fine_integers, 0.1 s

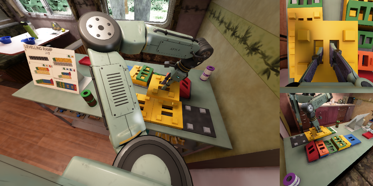R 651 -31 142, 2 38 -93, 100 -4 1, 17. Base. Head 14 50. Camera 231 19 544, 62 15 -77, 24 -97 0
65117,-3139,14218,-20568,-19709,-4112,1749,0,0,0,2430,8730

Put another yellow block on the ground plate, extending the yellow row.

62876,-8229,14218,-20471,-19755,-3981,22,-6,23,0,2421,8731
